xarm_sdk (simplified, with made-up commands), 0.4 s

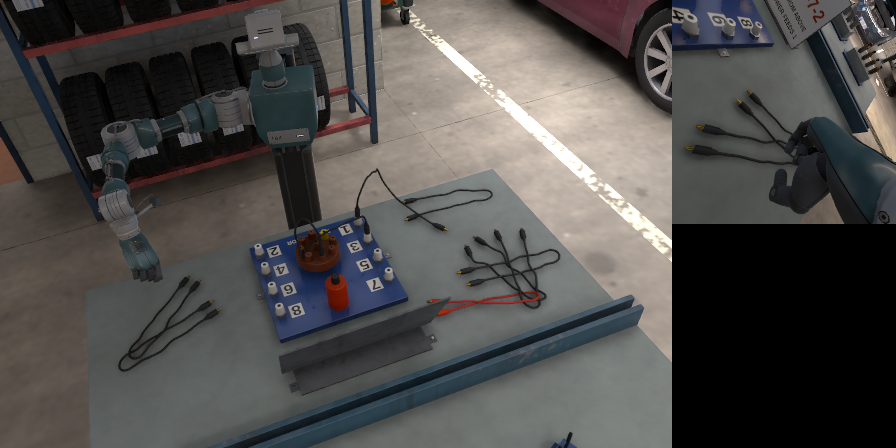R 588 -376 121, -7 -24 -97, 74 63 -21, 13, tips 17 27 106, 17 67 108, 6 43 74, -10 40 66, -22 39 60. Base. Camera 1705 208 1283, -73 -3 -68, 4 100 -9
arm.set_servo_cartesian([587.6, -376.2, 121.1, -167.9, 7.8, 132.1])
arm.set_gripper_position(119)
arm.move_thumb(17.4, 26.9, 106.4)
arm.move_index(17.2, 67.4, 108.1)
arm.move_middle(6.3, 43.5, 74.3)
arm.move_ring(-9.8, 40.2, 65.8)
arm.move_little(-21.7, 38.6, 59.9)
base.move(0.0, 0.0, 0.0)

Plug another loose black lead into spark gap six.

arm.set_servo_cartesian([553.6, -351.8, 89.0, -172.5, -6.0, 144.0])
arm.move_thumb(17.5, 26.2, 106.4)
arm.move_index(17.2, 67.2, 108.1)
arm.move_middle(6.3, 43.4, 74.8)
arm.move_ring(-9.8, 40.0, 65.1)
arm.move_little(-21.5, 38.6, 60.0)
base.move(-0.1, 0.1, 0.0)
